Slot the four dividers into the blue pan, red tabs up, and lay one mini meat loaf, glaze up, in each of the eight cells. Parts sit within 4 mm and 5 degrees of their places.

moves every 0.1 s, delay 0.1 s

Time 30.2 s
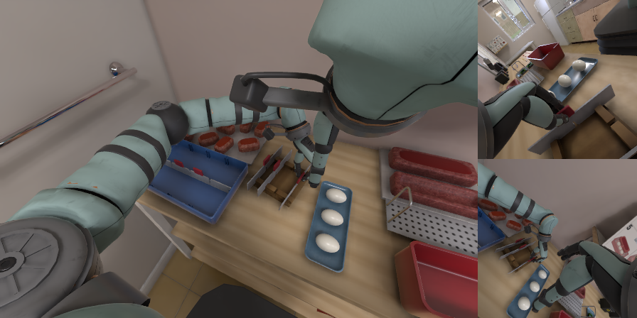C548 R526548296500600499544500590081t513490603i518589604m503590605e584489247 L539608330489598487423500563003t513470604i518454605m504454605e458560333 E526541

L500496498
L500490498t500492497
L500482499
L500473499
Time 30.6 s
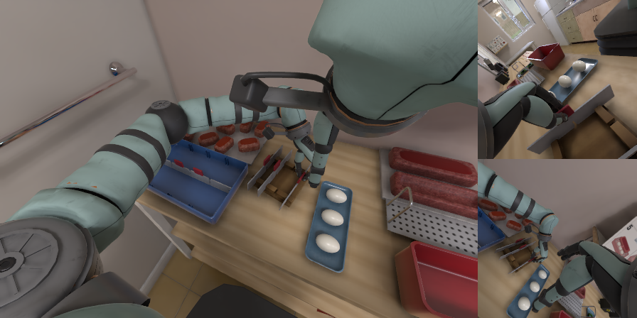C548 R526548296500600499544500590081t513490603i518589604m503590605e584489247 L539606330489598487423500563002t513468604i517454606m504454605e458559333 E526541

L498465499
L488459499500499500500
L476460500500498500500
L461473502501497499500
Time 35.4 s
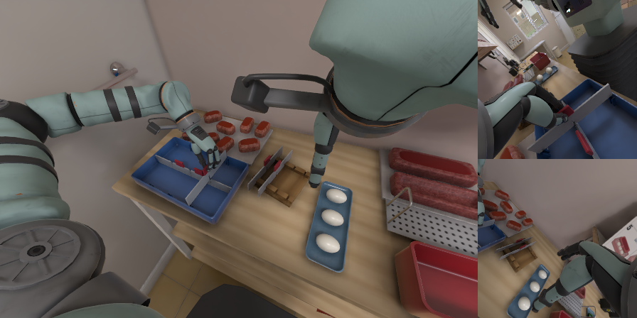C548 R527548296500600499544500590081t513490603i518589604m503590605e585490247 L473601336495598480413506549002t512469605i517454605m503454605e400546316 E526541

L501508499
L500509499
L500509498
L501508498
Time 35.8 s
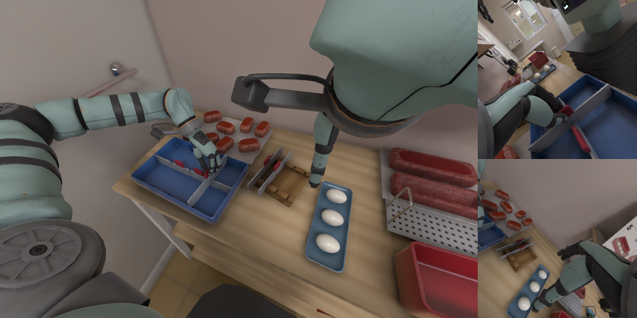C548 R527548296500600499544500590081t513490603i518589604m503590605e584490247 L473605336495598480414506550002t512469605i517454605m503454605e400548317 E526541

L501506499
hold
hold
L500498498
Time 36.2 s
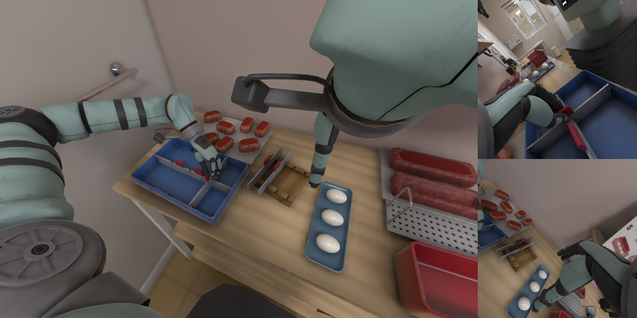C548 R527548296500600499544500590081t513490603i518589604m503590605e584490247 L473608336495598480414506550002t512469605i517454605m503454605e401549317 E526541

hold
Lt501494498i500504499m500502499
L500500499t500498500i500501500m500501500
Lt500501500i500499500m500499500
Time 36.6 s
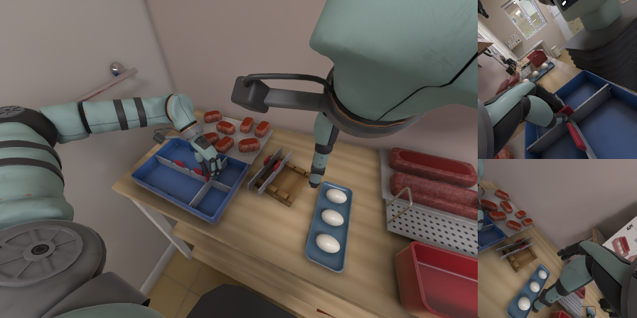C548 R527548296500600499544500590081t513490603i518589604m503590605e584490247 L473608336495598480414506550002t512469605i517454606m503454605e400549317 E526541

Lt500501500m500499500
L501499498t500502500i500498500m500498500
Lt500502500i500497500m500497500
L501497499t500505500i500494500m500494500
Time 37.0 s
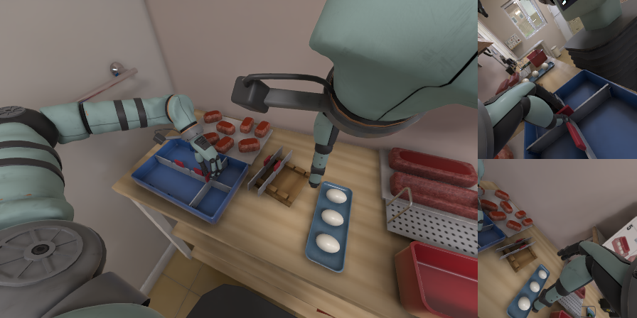C548 R527548296500600499544500590081t513490603i518589604m503590605e584490247 L473609336495598480414506550007t512471605i517452606m503452605e400549317 E526541

L500488499
L502479499
L514474500502501500500
L529474502504502499500
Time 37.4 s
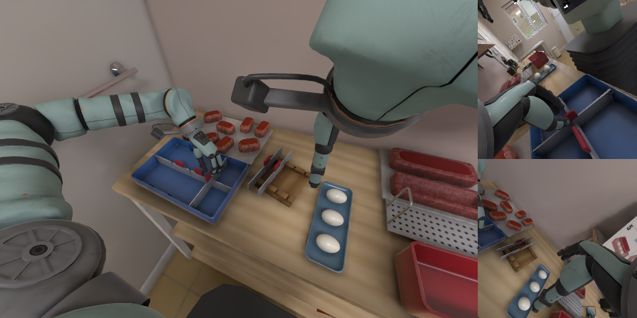C548 R527548296500600499544500590081t513490603i518589604m503590605e585490247 L474603336495598481414506550016t512475605i517447606m503447605e400547317 E526541

L544481504505504498500
L555490505506505498500
L560496506507505498500
L560498506507505498500
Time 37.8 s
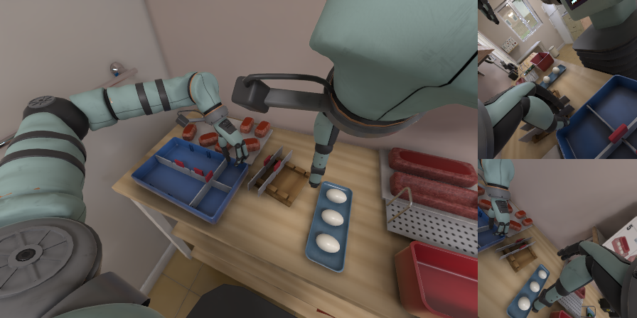C548 R527548296500600499544500590081t513490603i518589604m503590605e585490247 L494597339496599489417503556016t512475605i517446606m503447605e412549325 E526541

L556500505507504497500
L551502504506504497500
L541505503505503498500
L530508502504502498500
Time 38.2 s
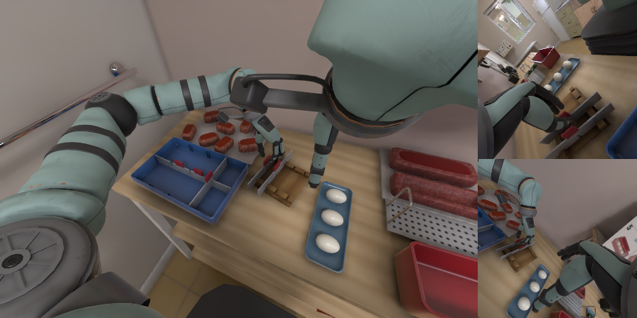C548 R526548296500600499544500590081t513490603i518589604m503590605e584489247 L518598342499600497421501562016t512475605i517446606m503447605e432552332 E526541

L516509501
L505506499
L501502499
L500500499501500500500
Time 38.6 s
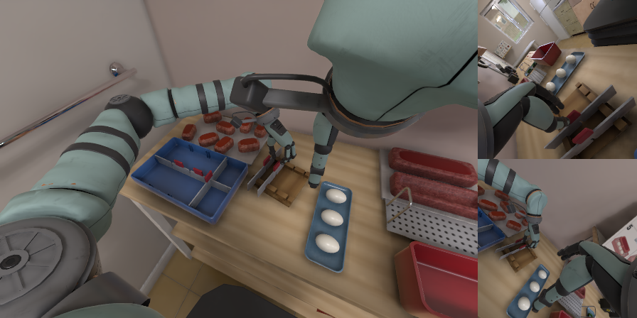C548 R526548296500600499544500590081t513490603i518589604m503590605e584489247 L524601343500600500422500563016t512475605i517446606m503447605e440555333 E526541

hold
hold
L500506498t501495500i500504500m500503500
L500513499500501500500t501492500i500506500m500505500
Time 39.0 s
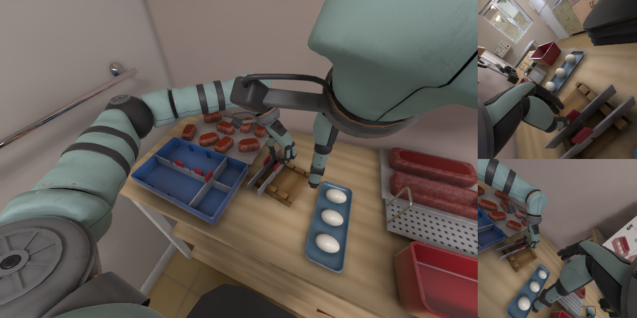C548 R526548296500600499544500590081t513490603i518589604m503590605e584489247 L524603343500600500422500563015t512475605i517447606m503447605e440556333 E526541

L500512499i500507500m500505500
L500509499t500493500i500507500m500505500
Lt500494500i500507500m500505500
Lt500499499i500502499m500506500
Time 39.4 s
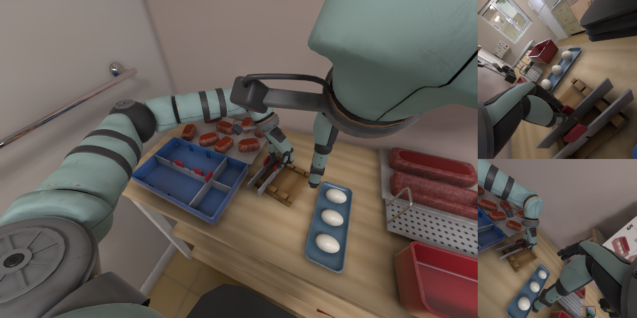C548 R526548296500600499544500590081t513490603i518589604m503590605e584489247 L524607343500600500423500563003t513469606i518453607m503453606e440558333 E526541

Lt500493498i500506498m500501499
Lt501488495i500507497m500501498
Lt501486495
Lt501487496i500505498
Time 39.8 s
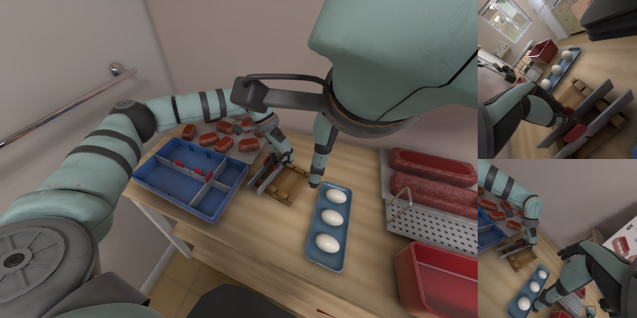C548 R526548296500600499544500590081t513490603i518589604m503590605e584489247 L524607343500600500423500563002t513470605i518456606m503454605e440558333 E526541

L500498498
L500496498
L500491499
L500484499
L500476499
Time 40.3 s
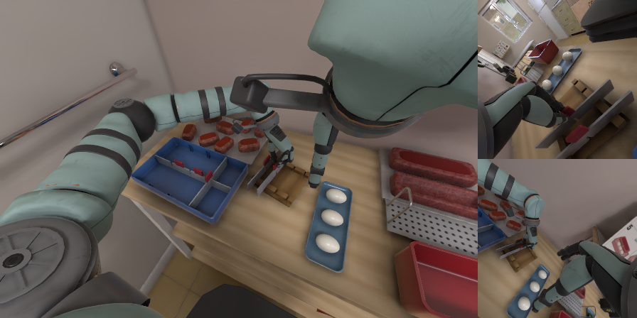C548 R526548296500600499544500590081t513490603i518589604m503590605e584489247 L524605343500600500423500563002t513470606i518456606m503454605e440557333 E526541

L499468498
L494461498
L485459499500499500500
L470471499501497499500
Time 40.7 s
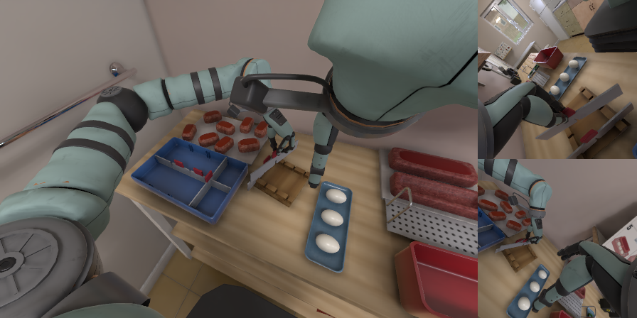C548 R526548296500600499544500590081t513490603i518589604m503590605e584489247 L522591343500600500422500563002t512469605i518457606m503453605e439551333 E526541

L457486500501497499500
L451495500500497499500t503487496i499504498
L450498500500496500500
L450499500501496500500
